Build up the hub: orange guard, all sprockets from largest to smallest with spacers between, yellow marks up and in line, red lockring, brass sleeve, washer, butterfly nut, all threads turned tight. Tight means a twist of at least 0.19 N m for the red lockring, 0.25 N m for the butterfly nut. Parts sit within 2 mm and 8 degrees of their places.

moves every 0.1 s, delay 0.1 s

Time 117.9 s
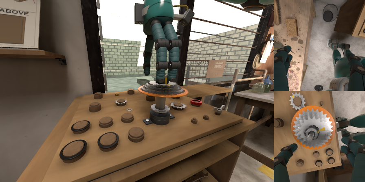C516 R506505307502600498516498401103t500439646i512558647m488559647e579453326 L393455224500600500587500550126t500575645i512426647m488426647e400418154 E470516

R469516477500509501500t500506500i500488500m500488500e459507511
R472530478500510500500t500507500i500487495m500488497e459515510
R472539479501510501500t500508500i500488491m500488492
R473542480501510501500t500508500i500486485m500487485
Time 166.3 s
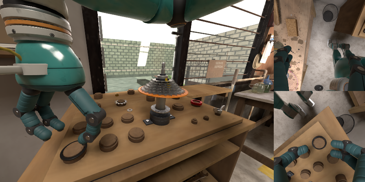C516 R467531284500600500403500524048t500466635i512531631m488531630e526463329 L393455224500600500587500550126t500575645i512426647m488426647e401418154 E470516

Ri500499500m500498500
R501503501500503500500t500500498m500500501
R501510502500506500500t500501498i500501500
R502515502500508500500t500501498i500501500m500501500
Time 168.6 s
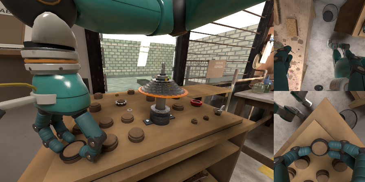C516 R468540285500600500407500536035t500474629i512526630m488526630e527469329 L393455224500600500587500550126t500575645i512426647m488426647e401418154 E470516

R500494500m500497500
R500491500
R500490500i500497500
R500490500
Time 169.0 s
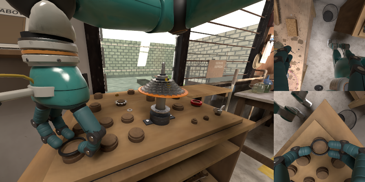C516 R468537285500600500407500536035t500474629i512526630m488525630e527467329 L393455224500600500587500550126t500575645i512426647m488426647e401418154 E470516

R500492500t500503499
R500494500
R500497500
hold
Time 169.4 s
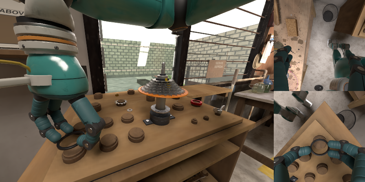C516 R468534285500600500407500536034t500474629i512525631m488525631e527465329 L393455224500600500587500550126t500575645i512426647m488426647e401418154 E470516

hold
R506491504499500500500
R515481509
R525469516498501501500
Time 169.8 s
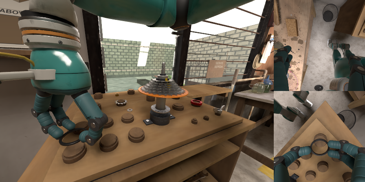C516 R469532286500600499407500536034t500474629i512525631m488525631e529464330 L393456224500600500587500550126t500575645i512426647m488426647e401418154 E470516

R533460521498500501500e552474506
R539454524497500501500e560471501
R540451525497500501500
R540451525497500501500
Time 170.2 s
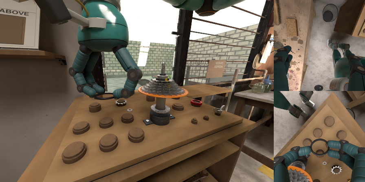C516 R484514295498600496407499536034t500474629i512525631m488525631e549454331 L393455224500600500587500550126t500575645i512426647m488426647e401418154 E470516

R540452525497500501500
R540462524
R538476523498500500500
R537489524498500500500
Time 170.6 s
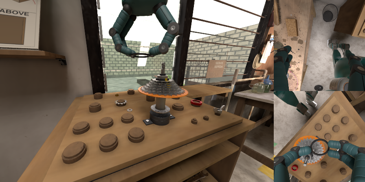C516 R502495305495600493407498536034t500474629i512525631m488525631e574446326 L393455224500600500587500550126t500575645i512426647m488426647e400418154 E470516

R535501523498500500500
R525515516498500500500
R513527508498500500500
R505530502499500500500e507505497
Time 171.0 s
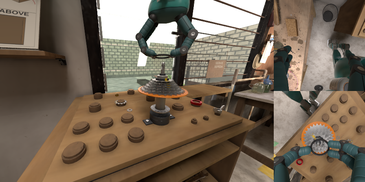C516 R514498313494599489407499536034t500474629i512525631m488525631e590447318 L393455224500600500587500550126t500575645i512426647m488426647e400418154 E470516

R501526501
R500514500
hold
hold
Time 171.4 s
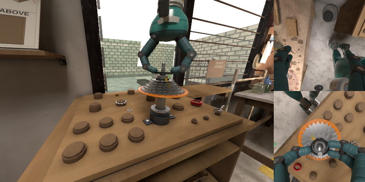C516 R515507313494599488407499536034t500474629i512525631m488525631e592450318 L393455224500600500587500550126t500575645i512426647m488426647e401418154 E470516

hold
R500501501
R500504501499500501500
R501505501
R501504501
R500503500
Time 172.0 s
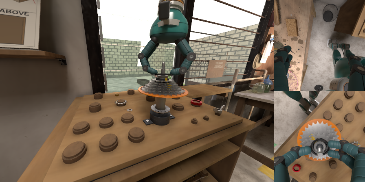C516 R515508314494599487407498536034t500474629i512525631m488525631e593450317 L393455224500600500587500550126t500575645i512426647m488426647e401418154 E470516

hold
R500502499
R499501499
R499501498501500500500
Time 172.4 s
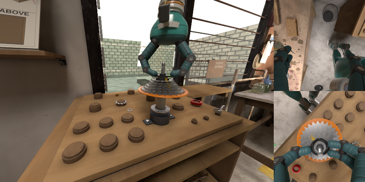C516 R515509314494599488407498536034t500474629i512525631m488525631e593450317 L393455224500600500587500550126t500575645i512426647m488426647e401418154 E470516

R499501499503500499500
R500501499506500498500
R500502499507500497500
R500502500507500497500t500503500i500497499m500497499
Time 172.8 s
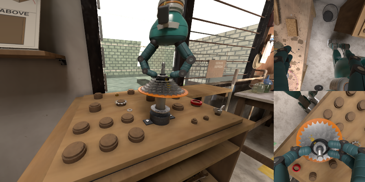C516 R515510313495600492407498536034t500474629i512525631m488525631e592450318 L393455224500600500587500550126t500575645i512426647m488426647e401418154 E470516

R500501500505500498500
R500501500504500499500t500502500i500498499m500498499
R500500500502500499500t500501499i500499500m500499500
R500500500t500499499i500501500m500501500
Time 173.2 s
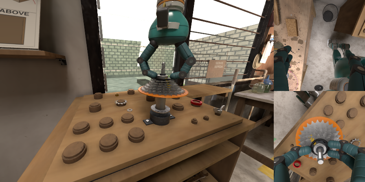C516 R515510314498600500407498536034t500474630i512525631m488525630e590450319 L393455224500600500587500550126t500575645i512426647m488426647e401418154 E470516

Rt500497499i500503500m500503500
Rt500497500i500504500m500504500
hold
hold
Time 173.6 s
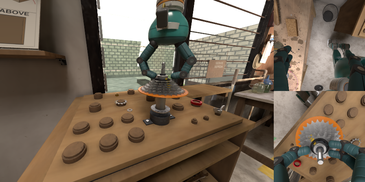C516 R515510314499600501407499536040t500471629i512528631m488528631e590450320 L393455224500600500587500550126t500575645i512426647m488426647e401418154 E470516

Rt500499500
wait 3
R500489500
R500478500500501500500t500496501i500504501m500504501
R498470502
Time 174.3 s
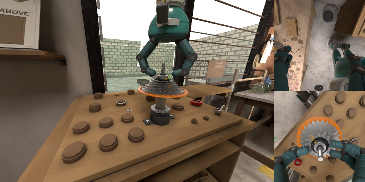C516 R515509313499600501407499536042t500470629i512529631m488529631e590450319 L393455224500600500587500550126t500575645i512426647m488426647e401418154 E470516

R495469505500502500500t500497501
R485478512500502500500
R475490521500502499500e472497513
R467498528500503499500
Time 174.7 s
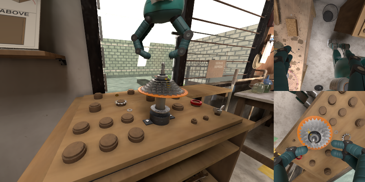C516 R510497317498600501408498538049t500466631i512533632m488533632e586447320 L393455224500600500587500550126t500575645i512426647m488426647e400418154 E470516

R463503531500503500500
R466516527500503500500
R473530522
R475542521500503500500
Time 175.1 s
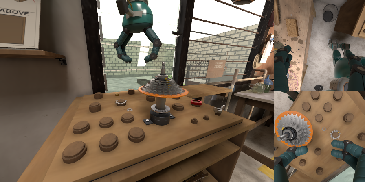C516 R496500329500600500409500542050t500466631i512533632m488533632e572449327 L393455224500600500587500550126t500575645i512426647m488426647e401418154 E470516

R474551522500503500500
R474553522501503500500
R476548520501503501500e475523506
R482536514e482516503
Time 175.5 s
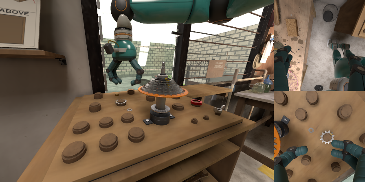C516 R485521338501600499411501546050t500466631i512533632m488533632e560459331 L393455224500600500587500550126t500575645i512426647m488426647e401418154 E470516

R489524509501501501500
R495512505501501500500
hold
hold
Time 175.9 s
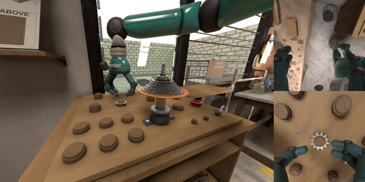C516 R481531342500600499412501548050t500466631i512533632m488533632e554465332 L393456224500600500587500550126t500575645i512426647m488426647e401418154 E470516

R500499500
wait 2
R500506500
R500513500
R500516500
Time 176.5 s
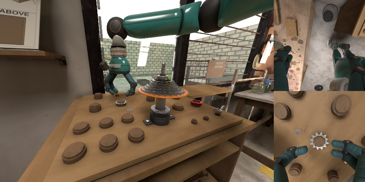C516 R481531342500600500412500548050t500466631i512533632m488533632e554466332 L393456224500600500587500550126t500575645i512426647m488426647e401418154 E470516

R500515500
R500513500
R500511500
hold
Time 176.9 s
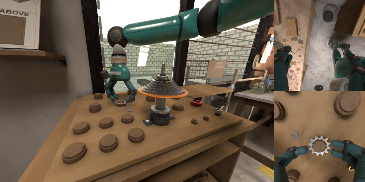C516 R481538342500600500412500548050t500466631i512533632m488533632e553469332 L393456224500600500587500550126t500575645i512426647m488426647e401418154 E470516

hold
R500500500
Rt500508499i500491499m500492499
Rt500501500i500499500m500499500
Rt500502499i500498499m500498499
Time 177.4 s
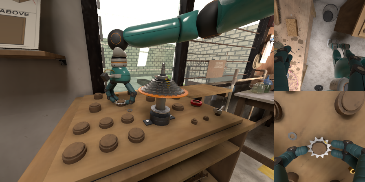C516 R481539342500600500412500548049t500467631i512533632m488532632e553470332 L393456224500600500587500550126t500575645i512426647m488426647e401418154 E470516

hold
Rt500502498
Rt500505499i500496499m500496499
Rt500505499
R500498500
R500496500
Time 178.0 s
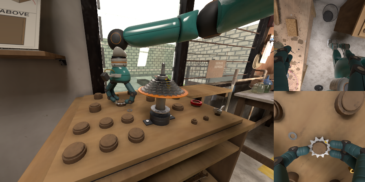C516 R481539342500600500412500548042t500470629i512529631m488529631e553470333 L393456224500600500587500550126t500575645i512426647m488426647e401418154 E470516

R500493500
R500491500
R500489500
R500490500
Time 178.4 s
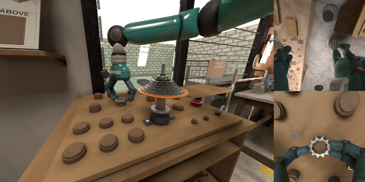C516 R481536342500600500412500548042t500470630i512529631m488529631e554468332 L393456224500600500587500550126t500575645i512426647m488426647e401418154 E470516

R499492500
R499496500
R500498500
hold
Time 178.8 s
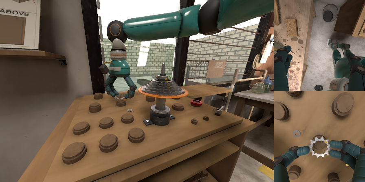C516 R481533342500600500412500548042t500470630i512529631m488529631e554467332 L393456224500600500587500550126t500575645i512426647m488426647e401418154 E470516

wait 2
R505493496499494500500
R510483491499486499500
R517471486499477498500e515482498
R523462481498469498500e520477496
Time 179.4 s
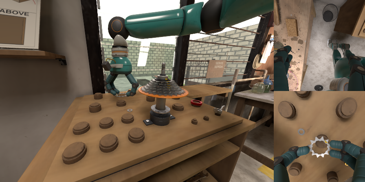C516 R483529340501600499408501539042t500470630i512529631m488529631e556465332 L393456224500600500587500550126t500575645i512426647m488426647e401418153 E470516

R528455477497463498500e524477494
R530452476497461497500e524478493
R530453475497460497500e521479492
R529454475496461497500e520481492
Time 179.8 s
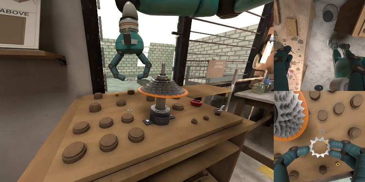C516 R494511331504600498401504488042t500471630i512529631m488529631e566455330 L393456224500600500587500550126t500575645i512426647m488426647e401419154 E470516

R528463477496465498500e520482490
R528478477495469498500e519489491
R527490478496473498500e520496492
R525500480496475498500
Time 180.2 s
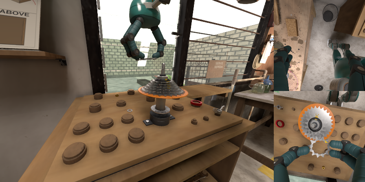C516 R507496320509600496420504440041t500471630i512529631m488529631e575449326 L393456224500600500587500550126t500575645i512426647m488426647e400418154 E470516

R518514485496476499500
R509524492496477499500
R503526497496481499500
R500522500497485499500
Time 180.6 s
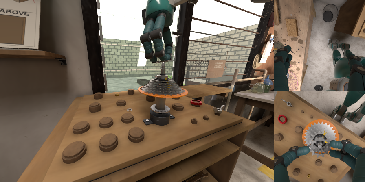C516 R514501314512599495447502415041t500471630i512529631m488529631e581450324 L393455224500600500587500550126t500575645i512426647m488426647e400418154 E470516

R500513500499491500500
hold
hold
hold
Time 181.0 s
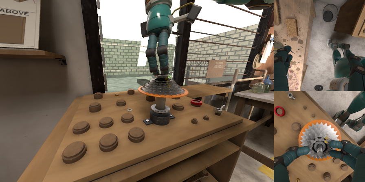C516 R515507314513599494460500408041t500471630i512529631m488529631e581453325 L393455224500600500587500550126t500575645i512426647m488426647e401418154 E470516

hold
R499503500
R499505500
R499505500
R500504501
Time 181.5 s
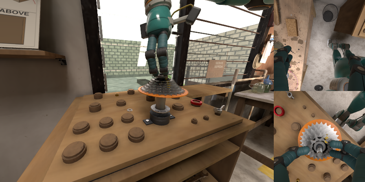C516 R514508314513599494460500408041t500471630i512529631m488529631e581454325 L393455224500600500587500550126t500575645i512426647m488426647e401418154 E470516

hold
R500502500
R500501499
R501501499
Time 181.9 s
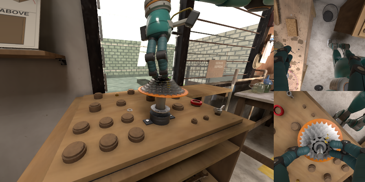C516 R514509314513599494460500408041t500471630i512529631m488529631e581454325 L393455224500600500587500550126t500575645i512426647m488426647e401418154 E470516

R502501500501500502500
R501501500502500505500
R501500499503500506500
R501500499503500507500
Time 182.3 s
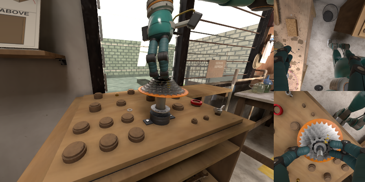C516 R515509314510599496460500408041t500471630i512529631m488529631e583454324 L393455224500600500587500550126t500575645i512426647m488426647e401418154 E470516

R500501500502500506500
R500501500502500504500
R500501500501500503500t500501500i500499500m500499500
Rt500499500i500501500m500501500
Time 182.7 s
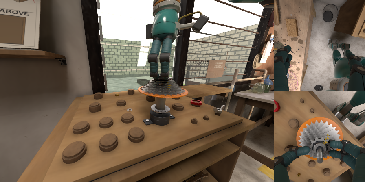C516 R515510314502600500460500408041t500471630i512529631m488529631e588453322 L393455224500600500587500550126t500575645i512426647m488426647e401418154 E470516

Rt500498500i500502500m500502500
Rt500497500i500503500m500503500
Rt500497501i500504501m500504501
Rt500497501
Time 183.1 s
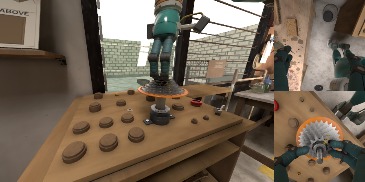C516 R515510314500600500460500408047t500468630i512532631m488531631e589453321 L393455224500600500587500550126t500575645i512426647m488426647e401418154 E470516

Ri500501501
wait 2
R500490500
R500479501t500501500m500499500
R502471502500501500500t500503499i500498499m500498499
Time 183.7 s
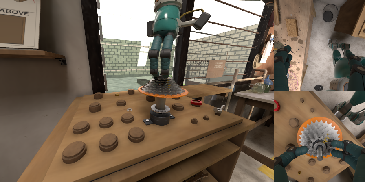C516 R515507314500600500460500408050t500466631i512533632m488533632e588453321 L393455224500600500587500550126t500575645i512426647m488426647e401418154 E470516

R506470504500502500500t500502499
R516479510500502500500i500498500m500498500
R526492516t500504499i500497499m500497499
R534504520500502499500t500500499i500499500m500499500
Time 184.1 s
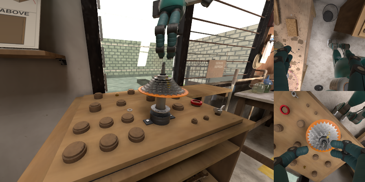C516 R519497317500600500458500409046t500468630i512531631m488531631e592449318 L393455224500600500587500550126t500575645i512426647m488426647e401418154 E470516

R537514522t500499500
R538527523500502500500i500501500
R539538523500503500500
R540543523501503500500
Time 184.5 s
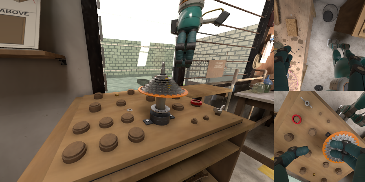C516 R535505326500600499455499411045t500468629i512530631m488530631e605448307 L393455224500600500587500550126t500575645i512426647m488426647e401418154 E470516

R540544523501502500500
R537541522501502500500
R533537520501502500500
R526529515
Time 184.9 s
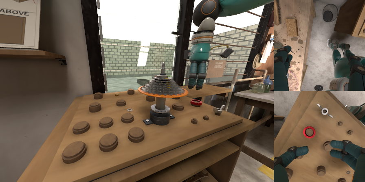C516 R551523336500600499452500412045t500468629i512531631m488530631e612446298 L393455224500600500587500550126t500575645i512426647m488426647e400418154 E470516

R517519510500501499500
R509509505
hold
hold
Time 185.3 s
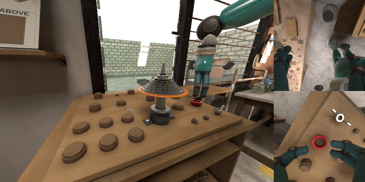C516 R558530340501600499451500413045t500468629i512531631m488530631e613446297 L393455224500600500587500550126t500575645i512426647m488426647e401418154 E470516

hold
hold
R499507500
R499514500
R500516500
